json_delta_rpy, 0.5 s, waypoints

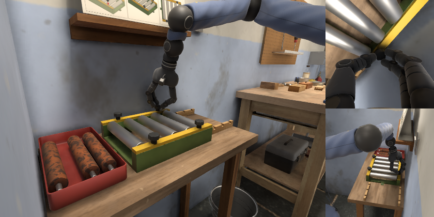R 811 -162 102, 32 -13 -94, 92 29 28, 15, tips 0 -20 173, 15 22 178, -15 14 175. Base. Camera 391 475 298, 51 -82 -27, -84 -54 2

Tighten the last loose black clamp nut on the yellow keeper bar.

{"arm": {"position": {"x": 3.6, "y": 2.9, "z": -0.5}, "rotation": {"roll": 0.3, "pitch": -0.4, "yaw": 0.9}, "grip": 0.16, "thumb": {"thumb_x": 0.0, "thumb_y": -5.7, "thumb_z": 0.7}, "index": {"index_x": 0.0, "index_y": 5.0, "index_z": -0.2}, "middle": {"middle_x": 0.0, "middle_y": 6.1, "middle_z": 0.4}}}
